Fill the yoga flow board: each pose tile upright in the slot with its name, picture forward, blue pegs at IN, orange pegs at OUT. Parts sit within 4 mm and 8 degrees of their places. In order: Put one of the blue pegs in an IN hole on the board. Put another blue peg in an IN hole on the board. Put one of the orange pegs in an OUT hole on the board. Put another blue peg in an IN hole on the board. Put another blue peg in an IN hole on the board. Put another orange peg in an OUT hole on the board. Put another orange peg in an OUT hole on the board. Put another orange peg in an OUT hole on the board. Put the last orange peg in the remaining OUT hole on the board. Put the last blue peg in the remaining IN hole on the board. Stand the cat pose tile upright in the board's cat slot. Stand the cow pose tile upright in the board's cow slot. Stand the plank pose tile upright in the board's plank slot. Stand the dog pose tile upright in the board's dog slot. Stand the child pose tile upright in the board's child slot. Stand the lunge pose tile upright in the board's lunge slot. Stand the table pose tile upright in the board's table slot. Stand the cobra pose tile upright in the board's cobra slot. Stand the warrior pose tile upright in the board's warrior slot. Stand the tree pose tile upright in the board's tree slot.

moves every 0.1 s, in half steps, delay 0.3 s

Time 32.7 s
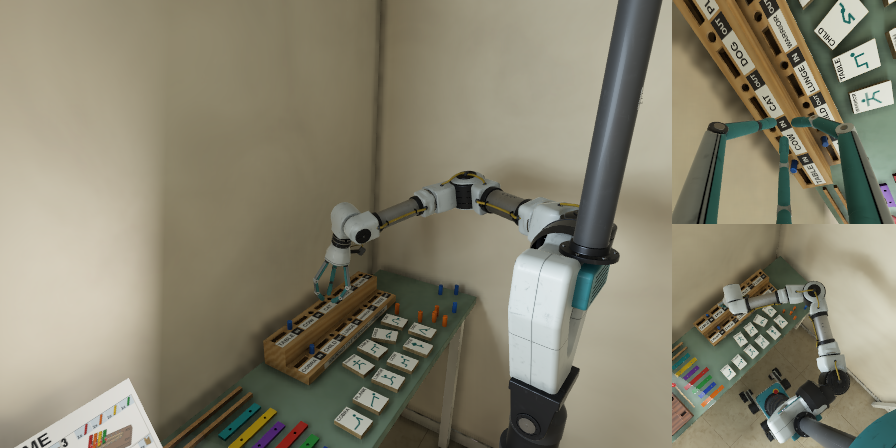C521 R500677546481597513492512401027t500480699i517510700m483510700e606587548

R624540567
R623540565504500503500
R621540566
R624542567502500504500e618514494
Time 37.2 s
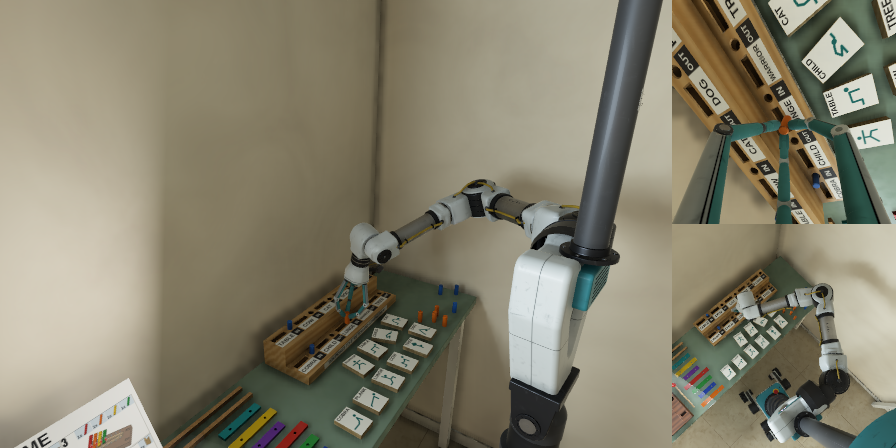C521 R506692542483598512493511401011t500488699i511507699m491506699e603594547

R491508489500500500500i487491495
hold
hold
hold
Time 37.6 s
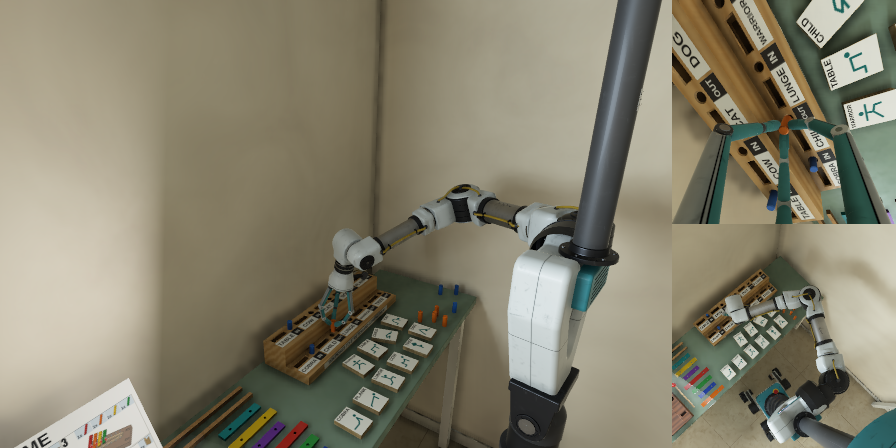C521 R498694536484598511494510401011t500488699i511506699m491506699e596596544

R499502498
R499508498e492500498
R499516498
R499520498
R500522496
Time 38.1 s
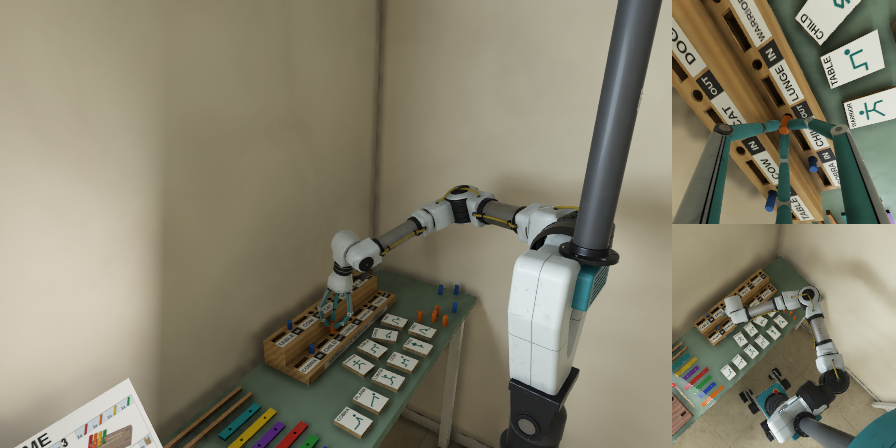C521 R498695536484598511493510401011t500488699i511506699m491506699e596597544

R500522496
Ri486491494m510494496
R499508498
hold
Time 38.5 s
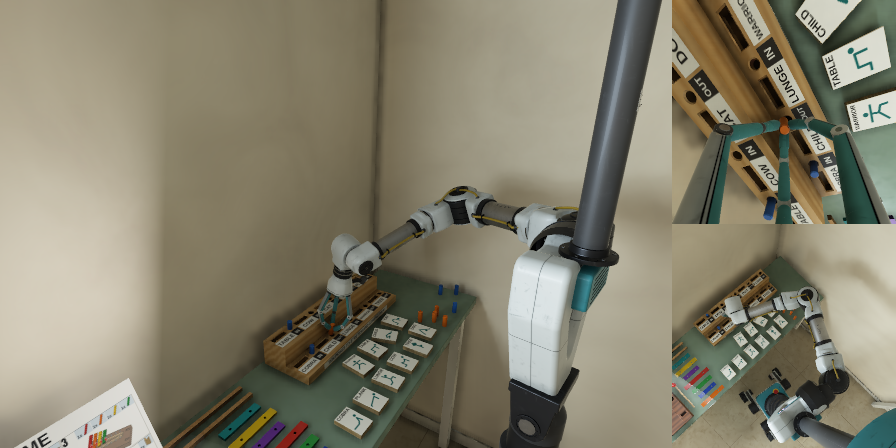C521 R498699536484598511493510401011t500487699i511507699m492505699e595598544

hold
Ri487489494
hold
R501494497
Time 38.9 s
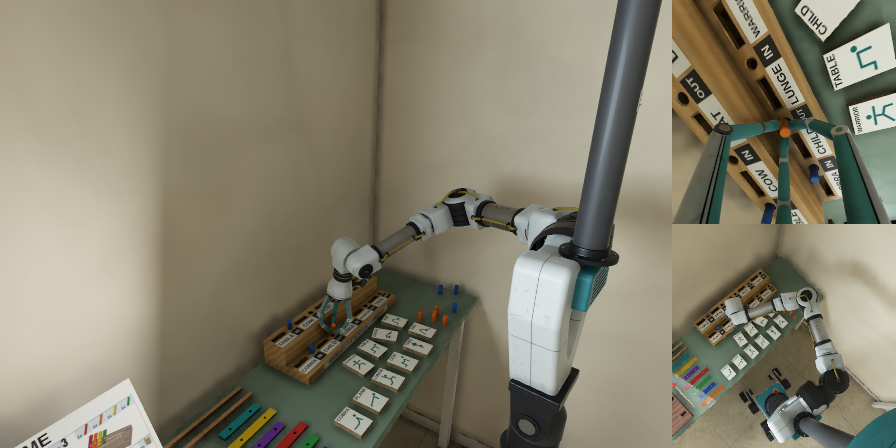C521 R497700536484598511493510401011t500487699i511507699m492505699e595599543

R501488497
R501482497
R501478497
R501478497
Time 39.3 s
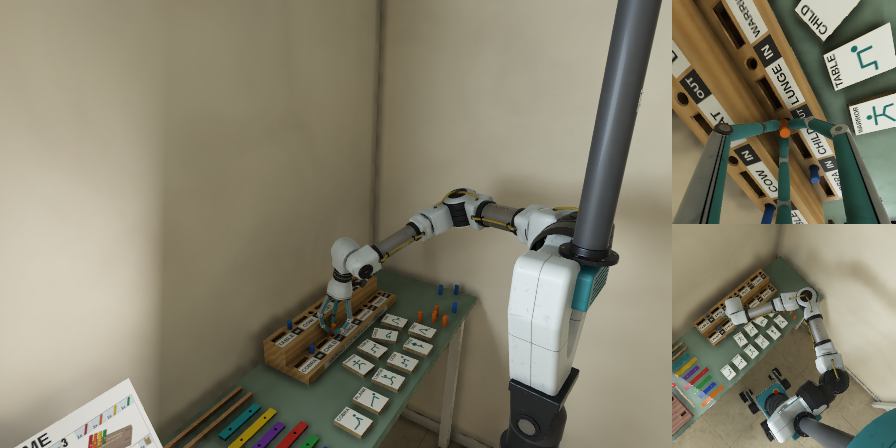C521 R497700536484598511493510401011t500487699i512506699m492505699e595598544

R501482497
R500486496
hold
hold
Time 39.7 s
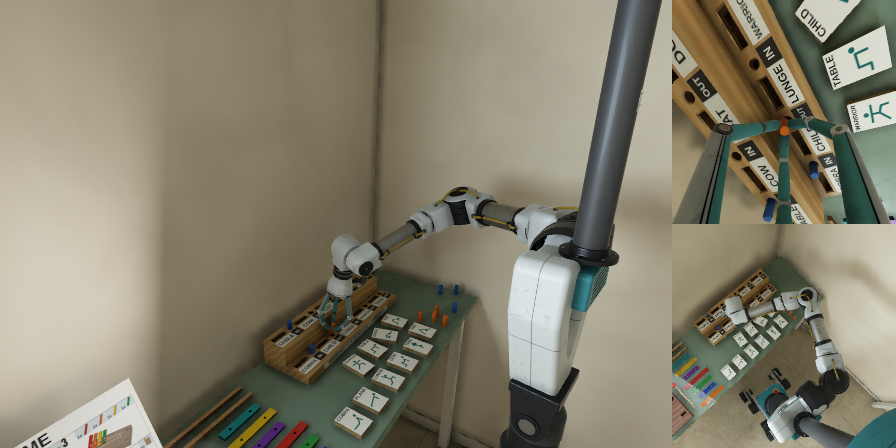C521 R498697536484598511493510401011t500487699i512506699m492505699e595597544

R499498498
hold
Ri485491493m509494496
R501498497498500496500
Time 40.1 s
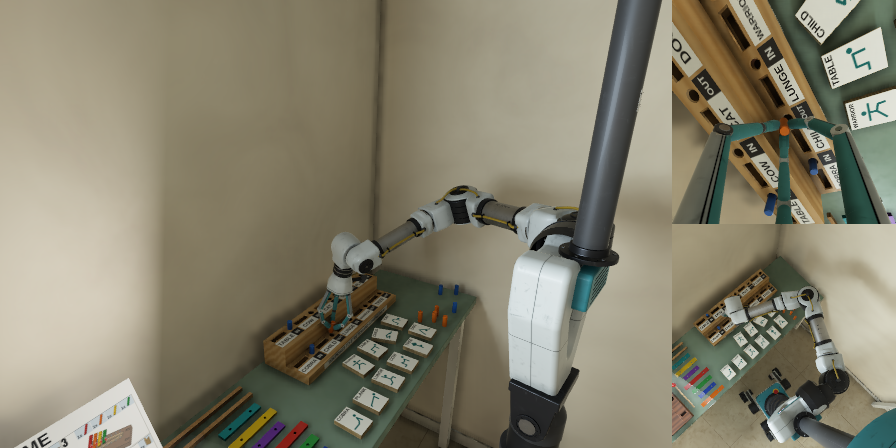C521 R497696536484598511493510401011t500487699i512506699m492505699e595597544

R500504496494500485500
R497510495488500475500
R494516494489500476500
R496522493
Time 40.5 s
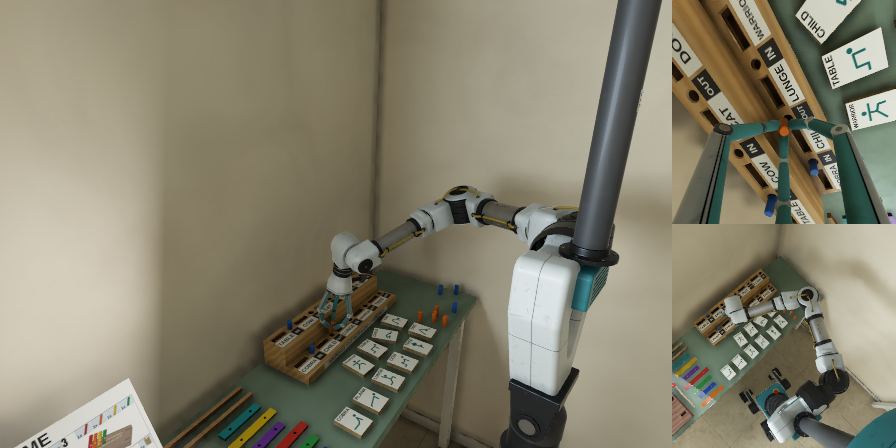C521 R498697536486599510494509401011t500487699i511506699m491505699e594597543

R498524496
R501522497
R500516500
R501508497
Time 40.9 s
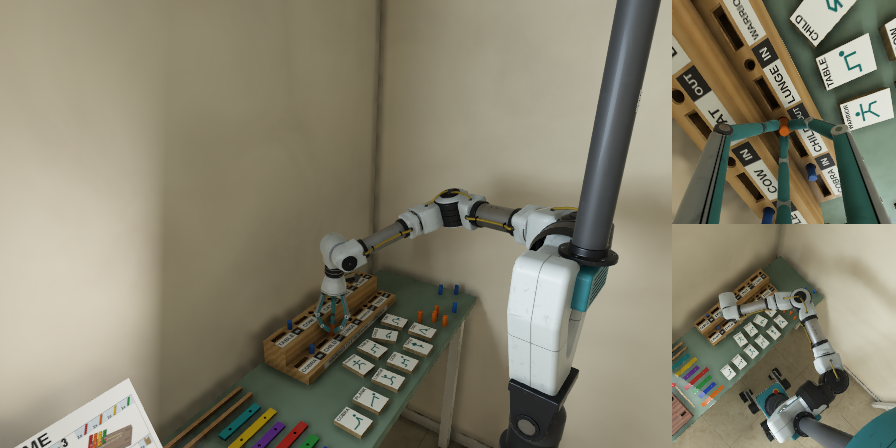C521 R497700535496600505494505400011t500487699i511506699m491504699e588598540

hold
R501500497
hold
hold
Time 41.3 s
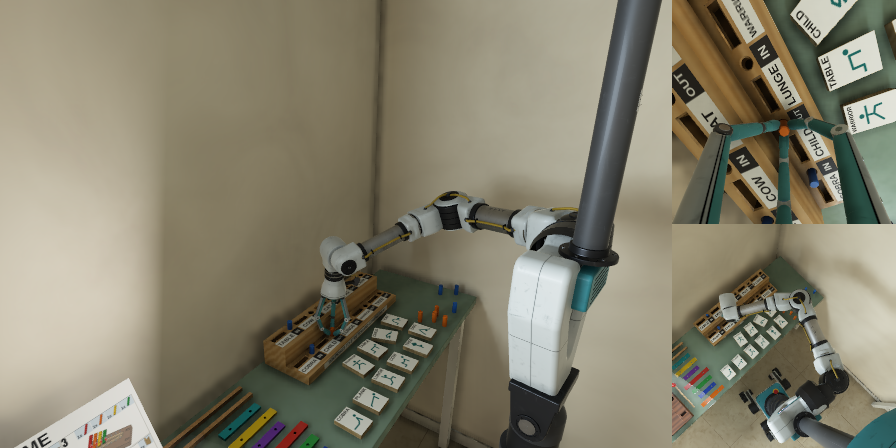C521 R497702536496600505495505400011t500487699i511506699m491505699e587600540

R501500497t500505498i493495497m505497498
Rt500501500i500500501m501500500
Rt500499500i501501500m499501500
Rt500499500i501501500m498501500
Rt500498500i502501500m498501500
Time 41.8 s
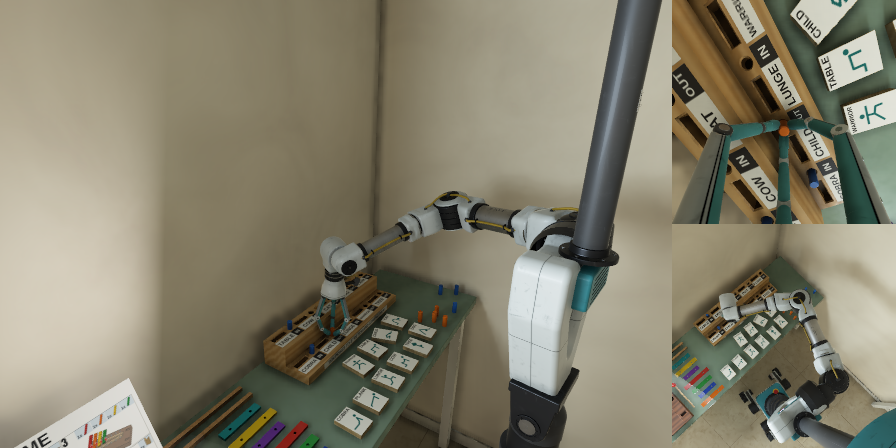C521 R497702536496600505495505400012t500486699i511506699m491505699e587600540

R499496498t500498500i502501500m497501500
R499478498t500495500i504502500m493503500
R502456499i503502500m492504500e507474505
R510424501502502504500t500498500i503502500m491504501e523454517
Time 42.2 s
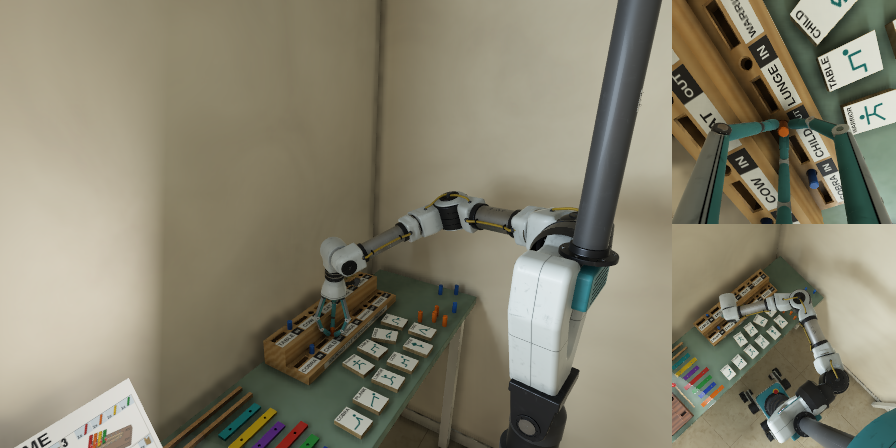C521 R498703536496600505494505400016t500484699i513507699m490506699e587600540

R527404508503502505500m493502501e542444527
R559404520503500505500m497501501e574444539
R589418533503500505500m502499500
R615450544503500505500
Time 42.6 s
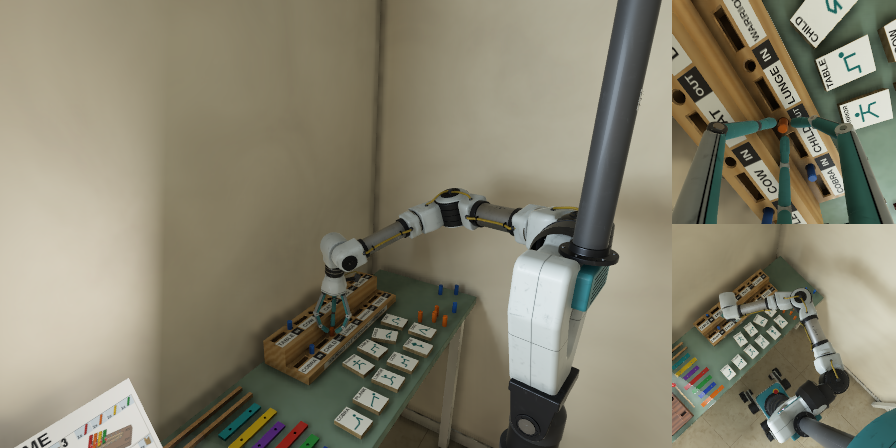C521 R498695536495600505494505400028t500480699i517509699m481511699e591594542

R629480548503500505500
R636504548503500505500e646498534
R637514550503500505500e648504524
R637516550504500507500m501500500e652506514
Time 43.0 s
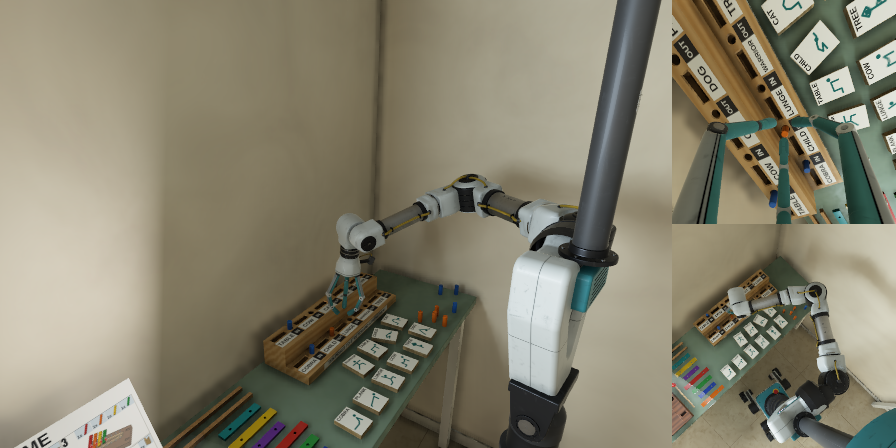C521 R512683542491599508494507400028t500480699i517510699m482510700e610588550

R637518550e649510505
R637518550503500505500e650514495
R635518551503500505500e645510486
R635518551506500506500
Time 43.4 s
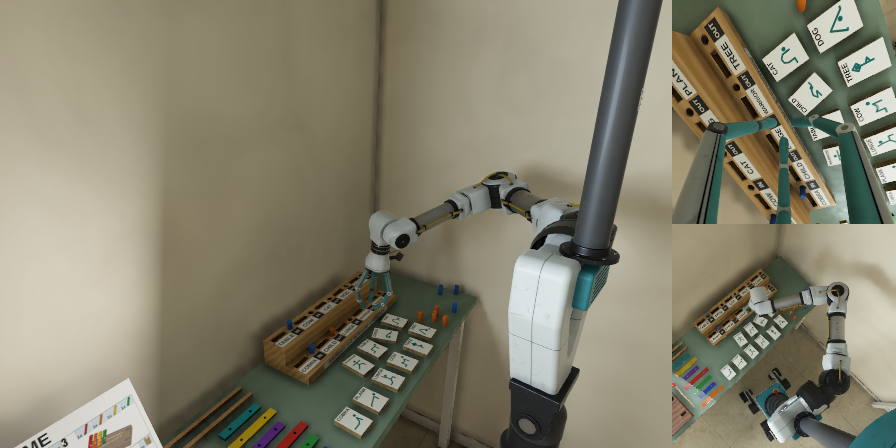C521 R535685551488599509493509401027t500480699i517510699m482510699e635588553

R637518550506500506500
R637516550504502507500
R637518550503502505500
R635518551503500505500
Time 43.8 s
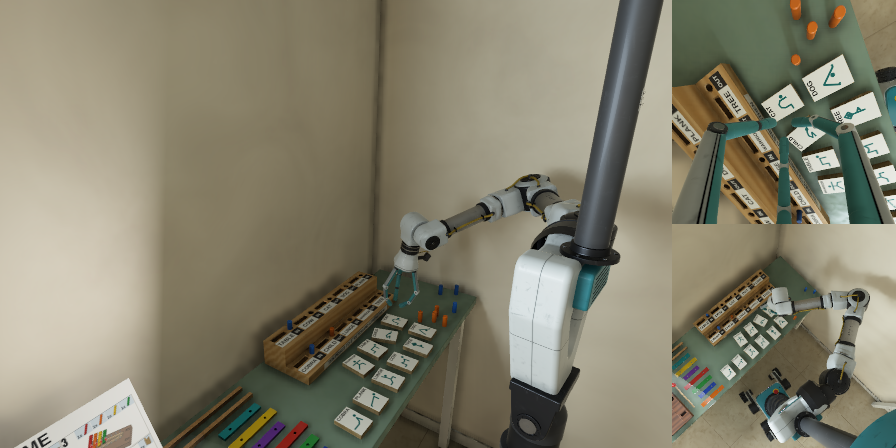C521 R557689560484598511493510401027t500480699i517510699m483510699e659590550

R635518551505500504500
R635518551506500506500
R634516549506500506500
R625514545504500507500
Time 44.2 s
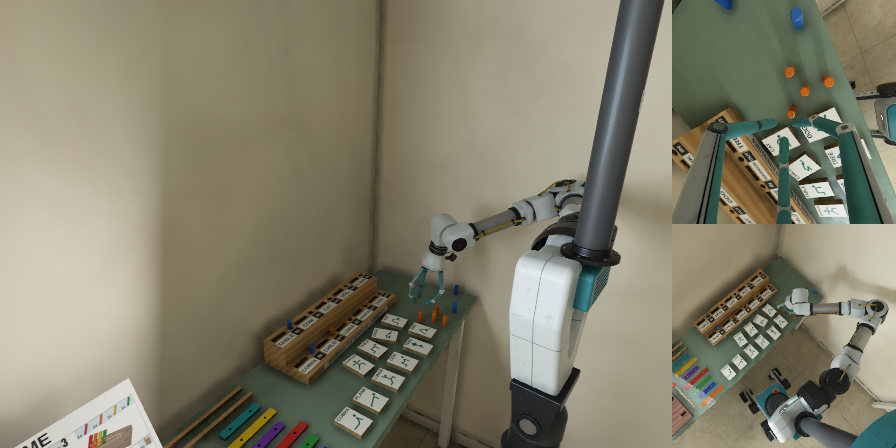C521 R580692569480597513492512401027t500480699i517510699m483510699e681592541

R608512539503500505500
R580508529
R554506518504502503500
R528502510
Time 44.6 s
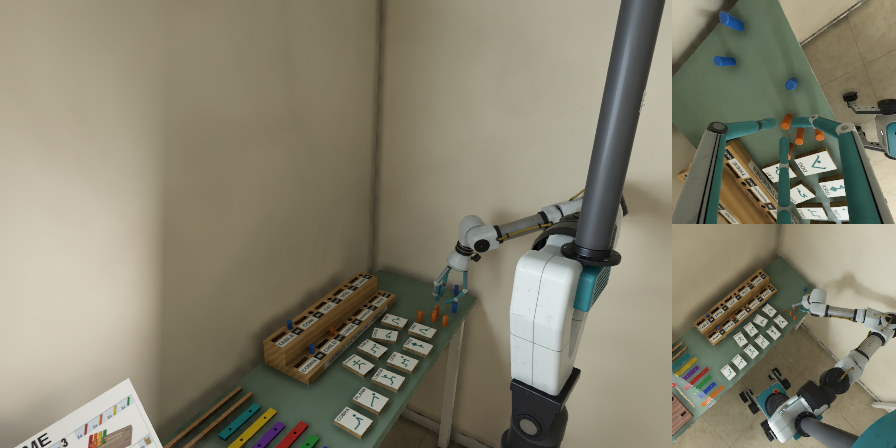C521 R601695578477596515492514401027t500480699i517510699m483510699e697593530

hold
R504498500500500500500
hold
hold
